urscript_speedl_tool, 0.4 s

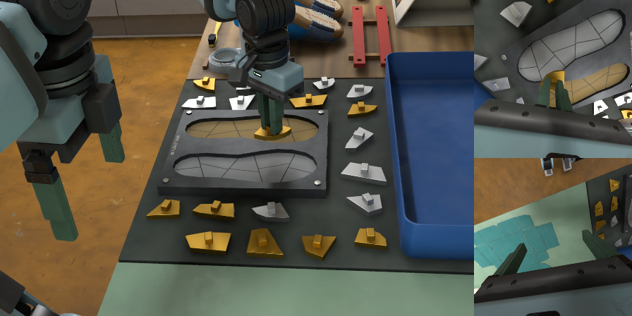R -180 396 500, 0 100 0, 23 0 97, 110. L 7 614 913, 0 100 0, -68 0 74, 11. Base. Camera 695, -5 60 80, 100 9 0

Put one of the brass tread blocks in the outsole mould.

speedl(in_tool([0.000, 0.000, 0.000, 0.00, 0.00, 0.00]), a=5) # right
rq_move(0) # right
speedl(in_tool([-0.169, -0.001, 0.016, 0.00, 0.00, -1.48]), a=5) # left
rq_move(255) # left
set_base([0.000, 0.000, 0.000])
